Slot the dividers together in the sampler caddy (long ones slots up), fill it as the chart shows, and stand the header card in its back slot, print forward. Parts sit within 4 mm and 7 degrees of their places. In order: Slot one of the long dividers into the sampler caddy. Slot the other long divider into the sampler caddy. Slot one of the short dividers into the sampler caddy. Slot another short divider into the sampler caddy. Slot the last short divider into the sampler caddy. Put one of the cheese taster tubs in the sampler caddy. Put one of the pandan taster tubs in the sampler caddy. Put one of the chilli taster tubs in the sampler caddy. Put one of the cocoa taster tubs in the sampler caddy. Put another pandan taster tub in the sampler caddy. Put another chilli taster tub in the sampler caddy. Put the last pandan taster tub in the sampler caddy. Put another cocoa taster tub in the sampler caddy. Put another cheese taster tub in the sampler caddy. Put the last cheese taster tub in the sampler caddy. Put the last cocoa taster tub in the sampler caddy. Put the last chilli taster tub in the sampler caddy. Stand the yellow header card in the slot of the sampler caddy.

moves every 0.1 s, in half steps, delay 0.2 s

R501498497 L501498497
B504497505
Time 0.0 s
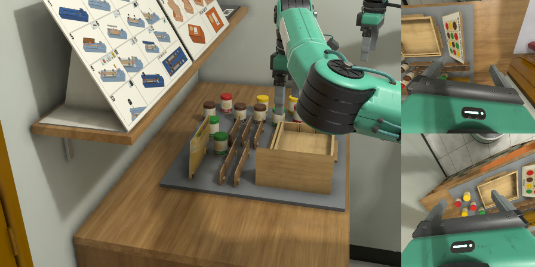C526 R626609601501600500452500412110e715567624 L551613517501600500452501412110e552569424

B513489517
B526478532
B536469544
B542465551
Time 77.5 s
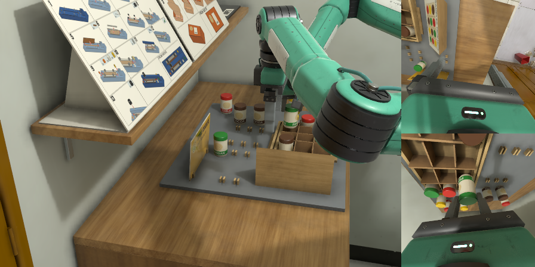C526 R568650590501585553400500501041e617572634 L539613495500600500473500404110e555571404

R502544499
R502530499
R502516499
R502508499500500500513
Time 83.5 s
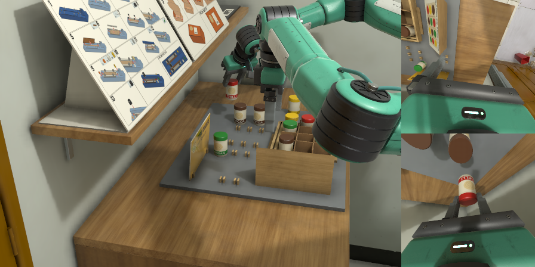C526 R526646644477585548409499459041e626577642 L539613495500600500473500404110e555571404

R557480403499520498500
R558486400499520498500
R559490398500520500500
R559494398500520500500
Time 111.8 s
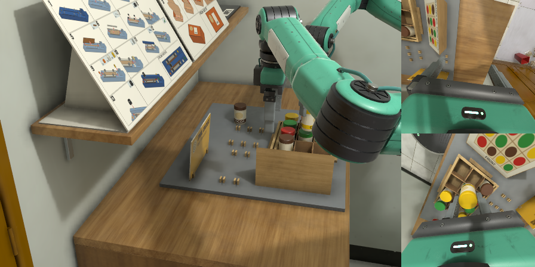C526 R576641564501600501413501451041e628566640 L539613495500600500473500404110e555571404

R497506493
hold
hold
hold
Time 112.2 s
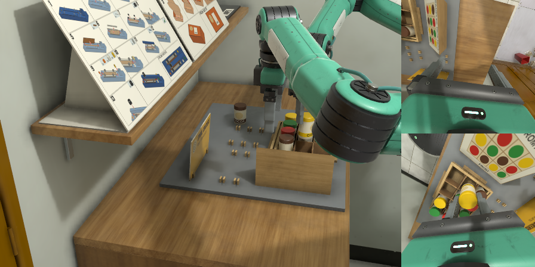C526 R574644559500600500413500451041e621567636 L539613495500600500473500404110e555571404

hold
hold
R503500501
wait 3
R501510502
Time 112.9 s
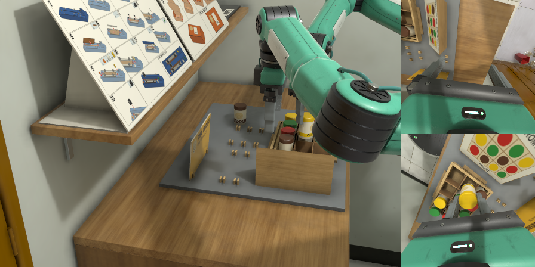C526 R574644559500600500413500451041e622567636 L539613495500600500473500404110e555571404

R500524504
R499542503
R500556500
R502562499e487526499
R502558499
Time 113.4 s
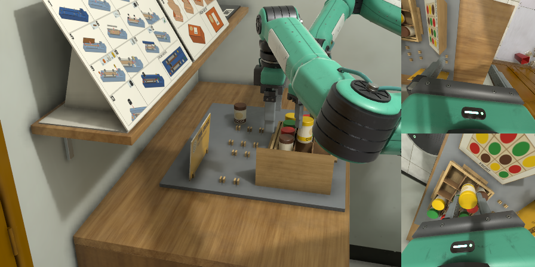C526 R573649560500600500413500451041e621570636 L539613495500600500473500404110e555571404

R503546501
R503532501
R503518501
R502508499501500502513
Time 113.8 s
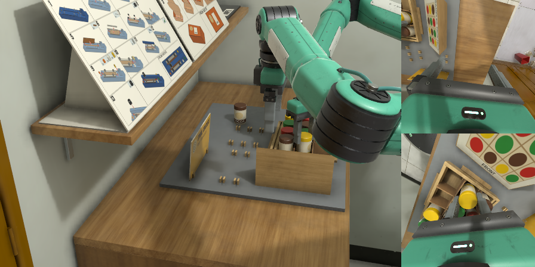C526 R573661560500600500413501451041e618576635 L539613495500600500473500404110e555571404

hold
hold
hold
R502494499
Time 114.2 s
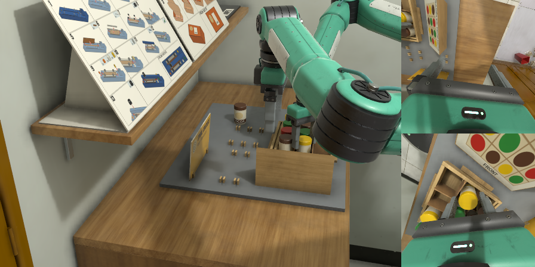C526 R573664560500600501413500451054e617577635 L539613495500600500473500404110e555571404

R502476499
R501452502
R491426516503500501500
R480414538506500504505e526456507
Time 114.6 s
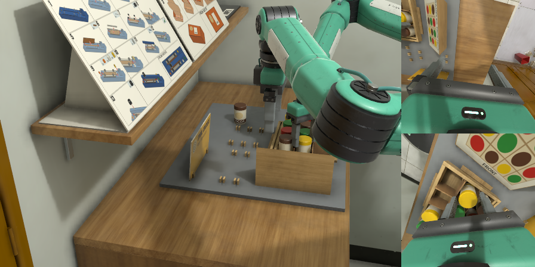C526 R573661560500600501413500451054e618576636 L539613495500600500473500404110e555571404

R464426563509500507500
R451452583511500506500
R443476597513500506500
R439492603513500506500
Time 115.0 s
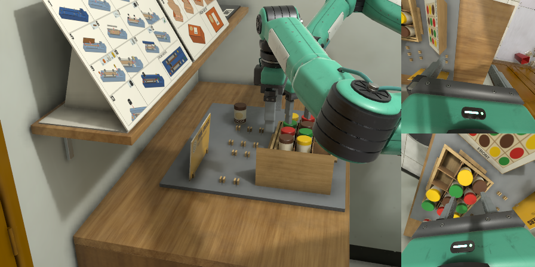C526 R568646569496600505413499451059e624568638 L539613495500600500473500404110e555571404

R440502600514500508500e512504508
R441506602514500509500e507506506
R442510600514500509500e501510504
R442514600514500508500e496512501
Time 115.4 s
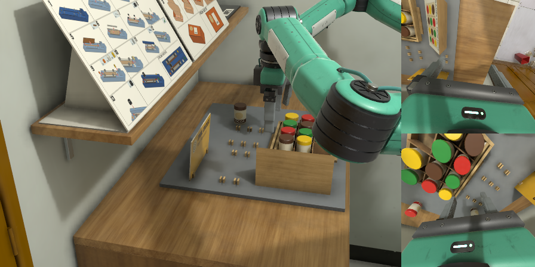C526 R555645590492599514413500451059e628569641 L539613495500600500473500404110e555571404

R440516600514500508500
R440518599514500508500
R446522592512500508500
R449526584509500507500
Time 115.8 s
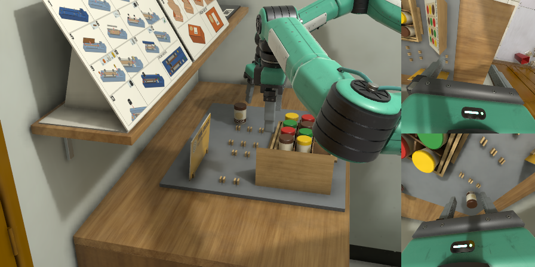C526 R542648612487596523413500451059e629571642 L539613495500600500473500404110e555571404

R464526561508500505500
R478524537506500504500
R491516514
hold
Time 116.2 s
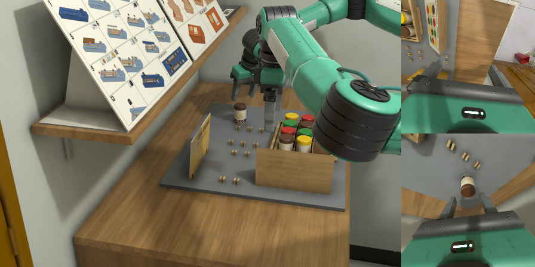C526 R533654628484594529413500451059e627575642 L539613495500600500473500404110e555571404

hold
hold
hold
hold
R501496497
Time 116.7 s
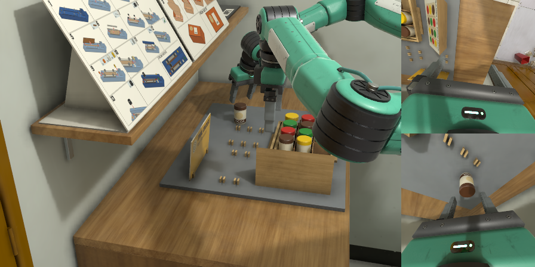C526 R532655629483594530413500451059e626576642 L539613495500600500473500404110e555571404

hold
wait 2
R503512501
R501524504
R500536506
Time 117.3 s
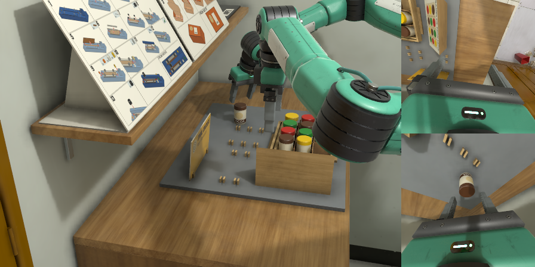C526 R532655629483594530413500451059e626576642 L539613495500600500473500404110e555571404

R500538504
R501530504
R501516502
R500506500
